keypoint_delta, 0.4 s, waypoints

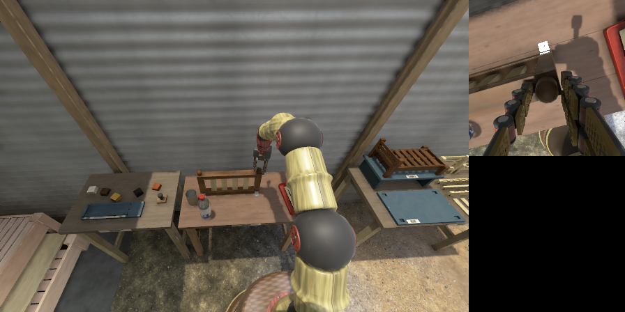R 146 850 688, 0 100 1, 98 0 -19, 37. Camera 1082, 0 73 68, 100 0 0

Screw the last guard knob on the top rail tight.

R500499500520501495482501505
